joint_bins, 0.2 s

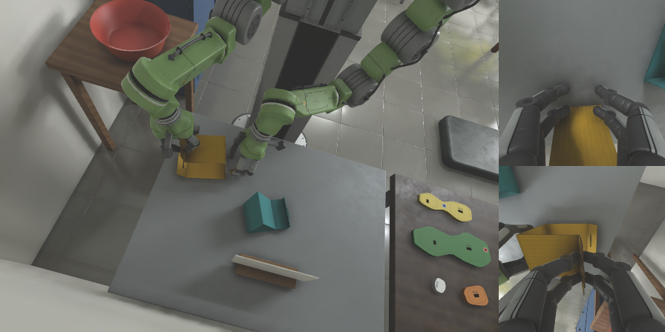R joints 17 -20 91 33 70 -152 123, 444 -284 119, -15 15 -98, 24 -95 -18, 0, tips 18 -7 145, 18 5 145, -18 6 145, -18 -6 145. L joints -45 -2 26 86 38 -113 -85, 412 -132 25, 20 -21 -96, 96 25 14, 36, tips 18 26 147, 18 -26 147, -18 -26 147, -18 26 147. Torso joints 721. Base. Camera 789 -137 776, -45 5 -89, -23 96 17

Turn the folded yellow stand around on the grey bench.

127 132 121 125 128 131 125 0 128 128 128 128 128 128 128 128 128 128 128 128 126 132 126 124 126 131 128 72 128 128 128 128 128 128 128 128 128 128 128 128 128 128 128 128
